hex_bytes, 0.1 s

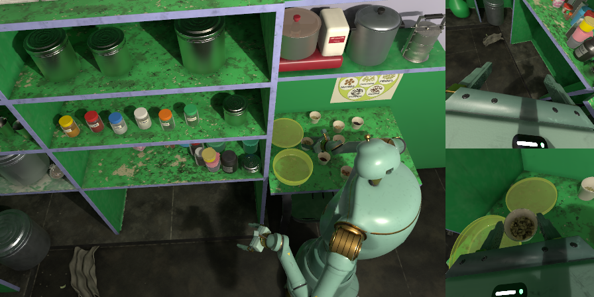R 405 1655 1188, -57 55 61, 74 1 68, 69. L 17 1627 616, -71 57 40, 49 0 87, 110. Base. Camera 1800, -5 82 57, 100 6 0

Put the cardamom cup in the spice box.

7E06CA7F28657F87A76D0800800800800800800000800800800
